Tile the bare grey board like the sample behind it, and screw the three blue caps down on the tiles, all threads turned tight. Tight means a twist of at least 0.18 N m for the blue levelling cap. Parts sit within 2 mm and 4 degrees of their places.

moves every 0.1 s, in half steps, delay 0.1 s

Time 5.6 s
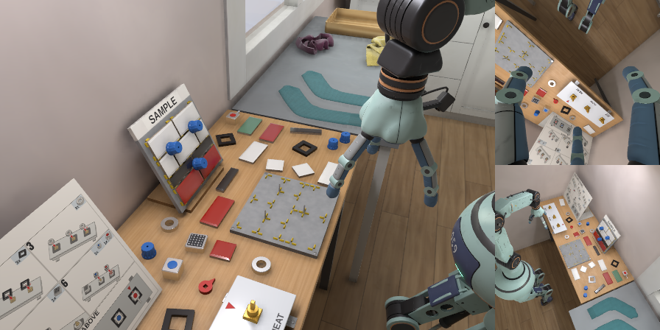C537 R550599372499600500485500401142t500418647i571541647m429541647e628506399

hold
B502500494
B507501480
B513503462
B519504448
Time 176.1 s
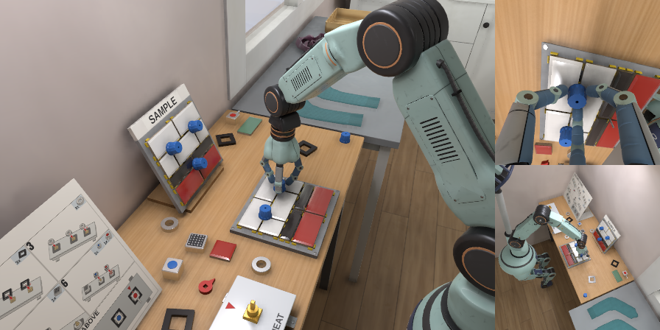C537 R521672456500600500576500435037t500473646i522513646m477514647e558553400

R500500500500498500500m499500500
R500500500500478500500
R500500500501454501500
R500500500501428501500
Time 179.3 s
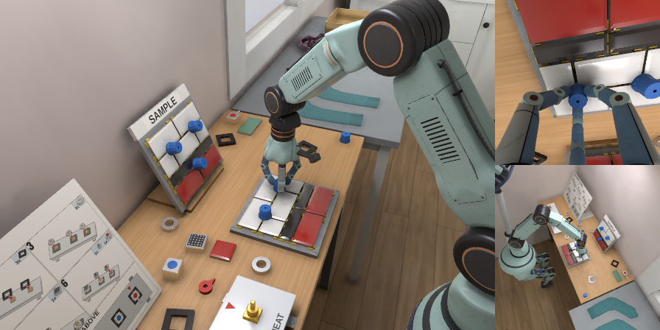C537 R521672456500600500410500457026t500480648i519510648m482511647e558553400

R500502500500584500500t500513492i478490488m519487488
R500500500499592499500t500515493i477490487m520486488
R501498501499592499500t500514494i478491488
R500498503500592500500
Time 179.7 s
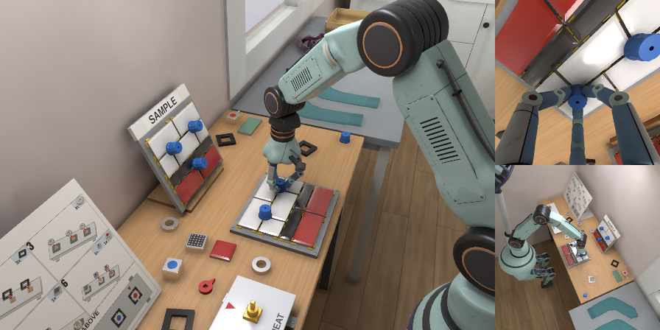C537 R520672456500600500402500518023t500481646i517508646m483510646e558553400

R501498501500592500500i478492488
R501498501500594500500m519487489
R501498501501592499500
R501498501501592499500
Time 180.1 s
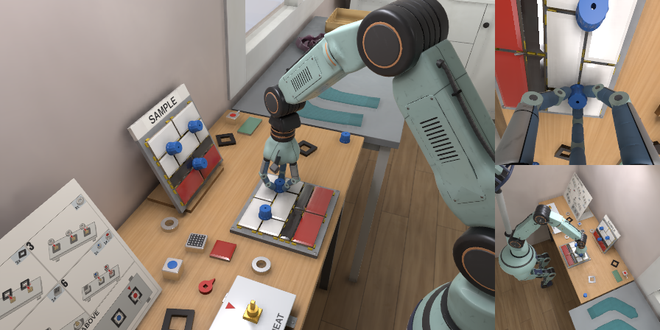C537 R520672456500600500436500577023t500481646i517508646m483510646e558553400

R501498501500592500500i477493488
R501498501500592500500
R501498501499590499500
R501498501500578500500
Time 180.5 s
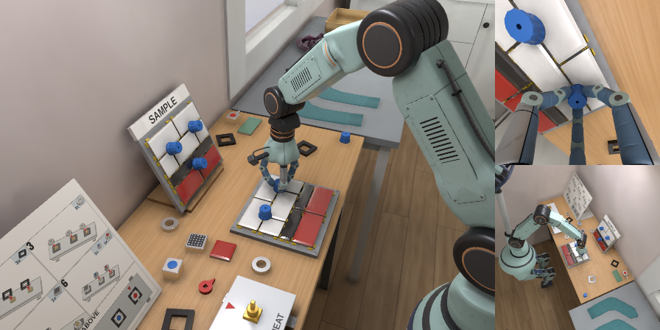C537 R520672456500600500500500600023t500481646i517508646m483510646e558553400

R503498500500566500500
R503498500500564500500t500514493i477494488m519486489
R503498500500566500500
R503498500500566500500
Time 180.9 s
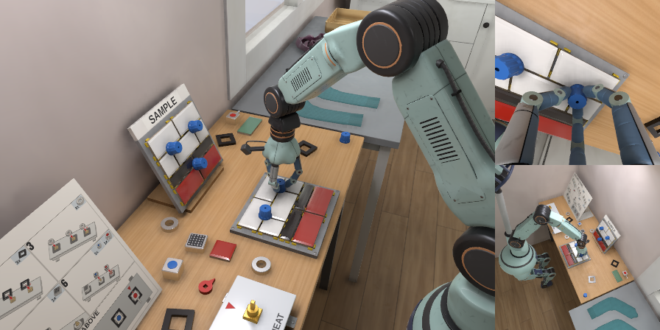C537 R520672456500600500550500587023t500481646i517508646m483510646e558553400

R503498500499562499500i476496488m518485488
R501498501499562499500
R501498501500556500500i473500488m515483489
R503498500501534499500i473502488m514481489
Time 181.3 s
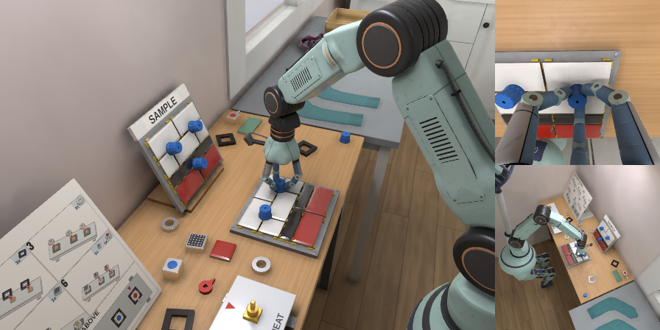C537 R520672456500600500583500555023t500481646i519504646m486513646e558553401

Ri472503487m513479488
R501498499500504500500
Ri472504487m512477488
R503498500
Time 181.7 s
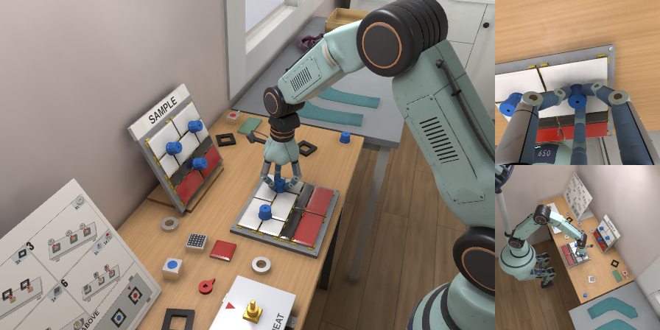C537 R520672456500600500588500547023t500481646i519505646m486514646e558553400

Rt501510495i478500491m512484491
Rt500504499i493500498m504494498
Rt500500499i504497501m499502501
Rt500498499i505499500m497503500
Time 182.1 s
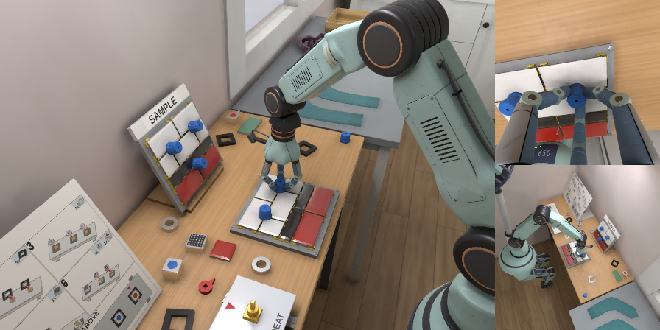C537 R521672456500600500588500547024t500479647i516510646m486513646e558553400

Rt500496500i506500500m495503500
Rt500492500i510502499m490503500
Ri507504500m491501501
Rt500496500i503504500m494499500
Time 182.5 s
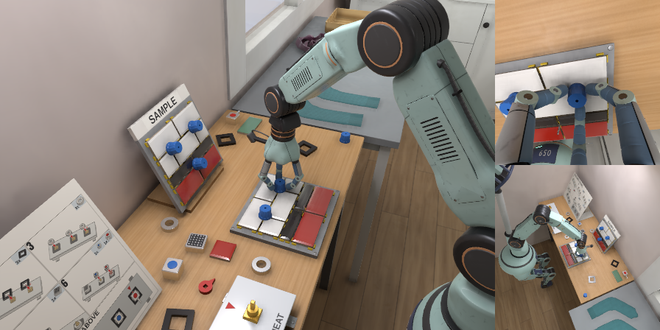C537 R521672456500600500589500546037t500473646i524510646m480516646e558553400

Rt500504500i495501500m503495500
Rt500504500i495500500m504496500
Rt500504500i495499500
Rt500504500i496498500m504497500
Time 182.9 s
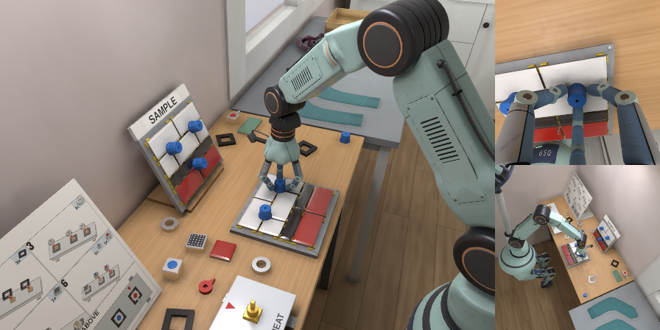C537 R521672456500600500589500546034t500474646i522513646m479512647e558553400

Ri496498500m504497500
Rt500504500i496498500m504497500
Rt500504500i496498500m501499499
Rt500499500i496497500m500500499
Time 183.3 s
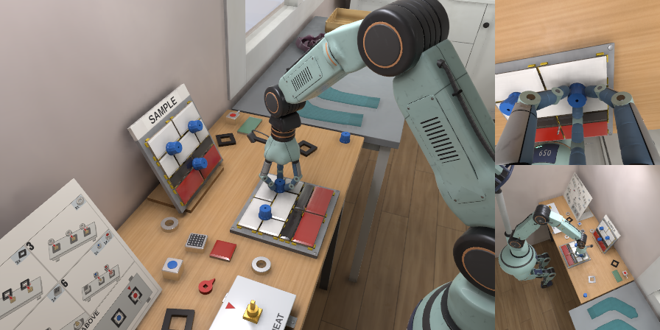C537 R521672456500600500589500546027t500478647i518511647m482511647e558553400

Rt500502499i496498498m506497498
Rt500508496i490494494m513492494
Rt500512495i486492492m517490492
Ri487492493m515491492
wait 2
R499500501500502500500
R499500501500516500500
R499500501500534500500i486492493m515490492
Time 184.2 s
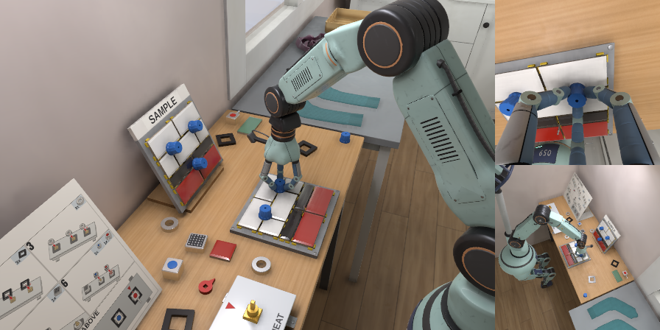C537 R521672456500600500589500546024t500479646i517510646m484510646e558553400

R499500501500554500500t500513494i484491491m517489490
R499500501500568500500t500514494i481492490m518486489
R499500501500576500500t500515493i478493488m516485489
R500500500500578500500i478495489m515482489
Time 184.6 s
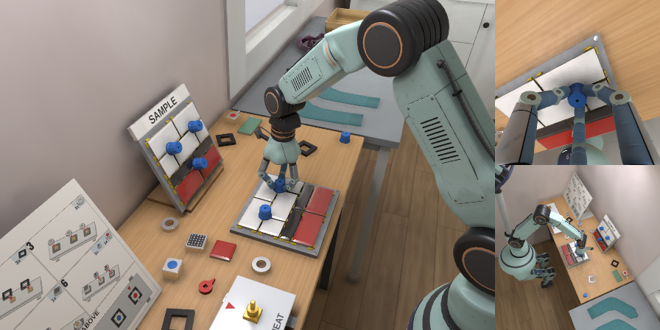C537 R521672456500600500599500511023t500479646i518506646m487513646e558553400

R500498500501578499500i478498490m514479489
R500498500501574499500i477502490m512477489
R500498500500560500500i476505491m509474489
R501498499500544500500i476508491m507471489
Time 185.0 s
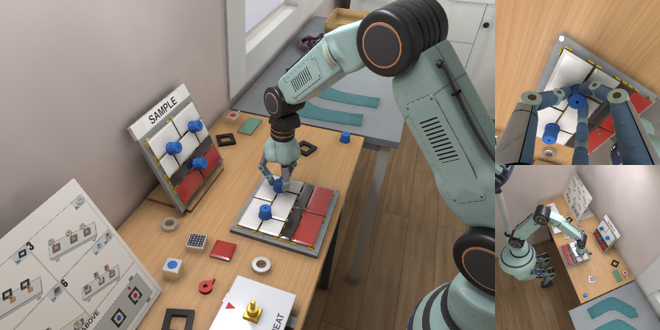C537 R520672456500600500590500456023t500480645i519500644m491517645e558553400

R499498496500526500500i477511492m507470489
hold
Rt501515493i481505492m507471488
hold
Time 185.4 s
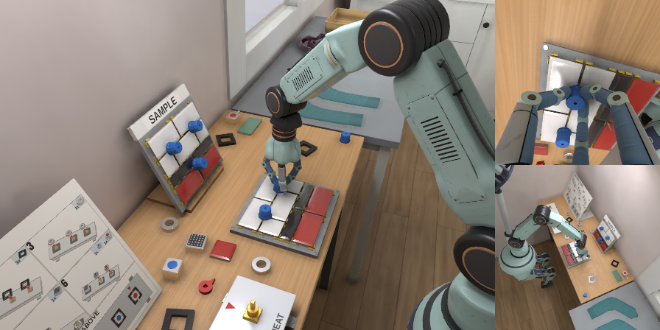C537 R521672456500600500578500438020t500480645i514505644m491517645e558553401

Rt501512495i487500495m507478492
Rt500504498i495501498m503494498
Rt500499500i501500500m499500500
Rt500497500i502502500m497501500
Rt500495500i503503500m494501500
Rt500490500i508508500m487503500
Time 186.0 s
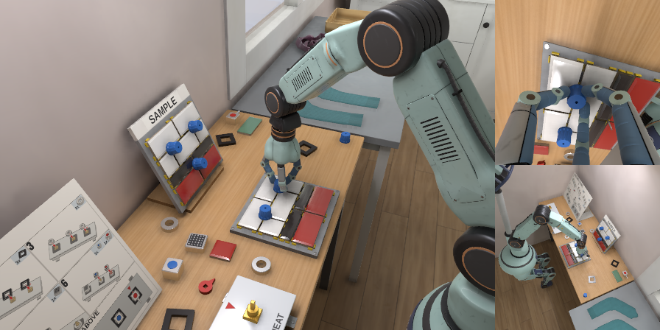C537 R521672456500600500578500438026t500478646i518506645m490519645e558553400

Rt500494501i508509501m485503501
Rt500497501m488496501
Ri503503501
hold
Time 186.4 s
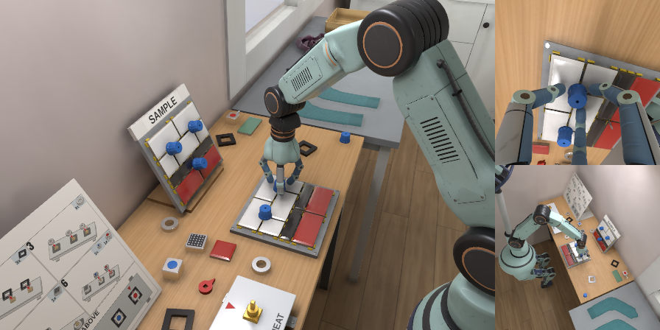C537 R520672456500600500578500438044t500471646i525515646m476518646e558553400

Ri499500500m500498500
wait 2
R500492500
R500482500
R500470500
